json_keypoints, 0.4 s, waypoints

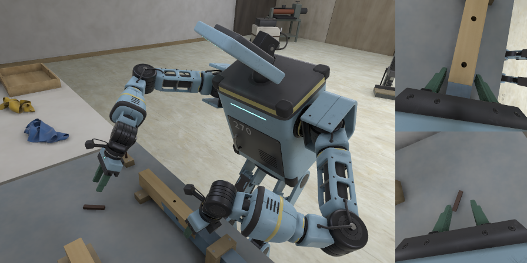R 666 -209 94, 50 -12 -86, -18 -98 3, 44. L 498 132 63, 0 -42 -91, -100 0 0, 66. Base. Camera 884 564 742, -57 -65 -50, -77 64 4
{"right": {"points": [605.9, -195.0, 197.2, 671.7, -178.0, 93.3, 660.2, -240.8, 95.4]}, "left": {"points": [498.2, 182.2, 171.7, 455.0, 132.1, 62.7, 540.9, 131.7, 62.7]}, "base": [0.0, 0.0, 0.000]}

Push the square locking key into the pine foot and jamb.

{"right": {"points": [608.9, -157.5, 172.4, 680.4, -161.5, 71.0, 650.3, -217.8, 72.1]}, "left": {"points": [498.0, 185.0, 158.1, 455.0, 135.0, 49.1, 540.9, 134.7, 49.2]}, "base": [0.0, 0.1, 0.001]}
